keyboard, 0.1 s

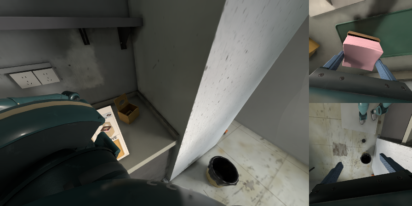R 383 225 0, 0 100 0, -75 0 66, 110. L -437 513 470, -4 98 21, -99 -1 -13, 93. Base. Head 41 39. Camera 1442, 0 63 78, 100 0 0

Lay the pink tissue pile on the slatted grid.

L> d7 r18 w6 q3 x1
